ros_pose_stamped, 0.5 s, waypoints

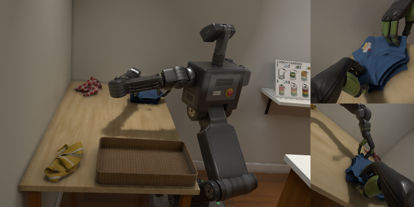R 435 78 62, 9 29 -95, 31 90 31, 17, tips 15 32 124, 21 65 125, 4 63 125, -12 59 121, -28 61 109. L 472 261 67, 15 -7 -99, -88 44 -17, 32, tips 15 -23 124, 21 -71 125, 4 -70 125, -13 -70 122, -28 -72 109. Base. Camera -1130 977 722, 81 -45 -38, -43 -89 13
right_pose: {position: {x: 0.4350, y: 0.0775, z: 0.0619}, orientation: {x: 0.163, y: 0.974, z: 0.153, w: 0.021}}
right_gripper: {position: 0.0172}
right_thumb: {thumb_x: 0.0149, thumb_y: 0.0320, thumb_z: 0.1241}
right_index: {index_x: 0.0213, index_y: 0.0653, index_z: 0.1250}
right_middle: {middle_x: 0.0037, middle_y: 0.0630, middle_z: 0.1249}
right_ring: {ring_x: -0.0122, ring_y: 0.0592, ring_z: 0.1212}
right_little: {little_x: -0.0279, little_y: 0.0612, little_z: 0.1091}
left_pose: {position: {x: 0.4718, y: 0.2607, z: 0.0670}, orientation: {x: -0.526, y: 0.846, z: -0.072, w: 0.046}}
left_gripper: {position: 0.0321}
left_thumb: {thumb_x: 0.0150, thumb_y: -0.0232, thumb_z: 0.1240}
left_index: {index_x: 0.0211, index_y: -0.0706, index_z: 0.1252}
left_middle: {middle_x: 0.0038, middle_y: -0.0700, middle_z: 0.1248}
left_ring: {ring_x: -0.0127, ring_y: -0.0702, ring_z: 0.1217}
left_little: {little_x: -0.0275, little_y: -0.0721, little_z: 0.1094}
base: {forward: 0.0000, left: 0.0000, turn_left: 0.000}

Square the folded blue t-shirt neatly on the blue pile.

right_pose: {position: {x: 0.4336, y: 0.0736, z: 0.0697}, orientation: {x: 0.163, y: 0.974, z: 0.153, w: 0.021}}
right_gripper: {position: 0.0165}
right_thumb: {thumb_x: 0.0150, thumb_y: 0.0323, thumb_z: 0.1241}
right_middle: {middle_x: 0.0037, middle_y: 0.0627, middle_z: 0.1248}
right_ring: {ring_x: -0.0122, ring_y: 0.0597, ring_z: 0.1212}
right_little: {little_x: -0.0278, little_y: 0.0617, little_z: 0.1091}
left_pose: {position: {x: 0.4692, y: 0.2631, z: 0.0824}, orientation: {x: -0.526, y: 0.846, z: -0.072, w: 0.046}}
left_gripper: {position: 0.0313}
left_thumb: {thumb_x: 0.0149, thumb_y: -0.0238, thumb_z: 0.1240}
left_index: {index_x: 0.0211, index_y: -0.0700, index_z: 0.1253}
left_middle: {middle_x: 0.0038, middle_y: -0.0702, middle_z: 0.1248}
left_ring: {ring_x: -0.0128, ring_y: -0.0701, ring_z: 0.1220}
left_little: {little_x: -0.0274, little_y: -0.0722, little_z: 0.1093}
